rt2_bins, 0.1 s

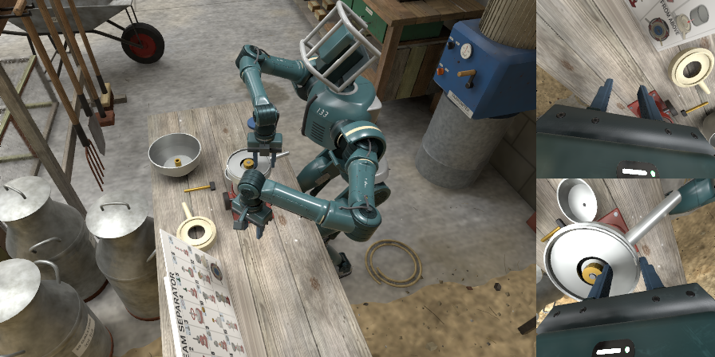R 343 127 956, 1 -1 -100, -96 27 -1, 47. L 442 370 933, 2 0 -100, 64 -77 1, 44. Base. Camera 564 994 1854, -18 -65 -74, -97 25 1

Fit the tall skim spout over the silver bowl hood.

0 128 128 128 128 128 128 172 128 128 128 128 128 128 153 128 128 128
